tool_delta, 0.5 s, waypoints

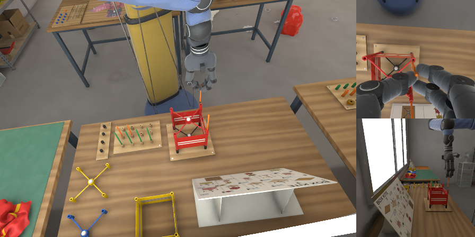R 60 558 577, 7 100 7, 99 -8 12, 0, tips 0 -9 176, 15 9 178, -15 6 176. Base. Camera 869, -5 80 60, 100 7 0

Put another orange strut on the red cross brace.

R500501503499500500500t500504499i500494498m500499500 B500500500
